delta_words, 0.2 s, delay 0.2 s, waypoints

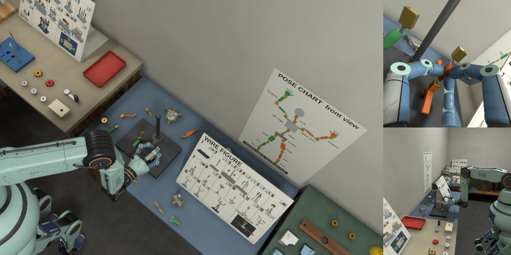R -13 1426 605, 66 2 75, 75 -16 -65, 7, tips 0 -15 131, 7 8 130, -6 7 131. Base. Camera 2192, 8 89 44, 100 -9 0

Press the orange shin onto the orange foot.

R up 2 ccw 1 tipright 1 open 6t500498501i507501502m493501501 B500500500
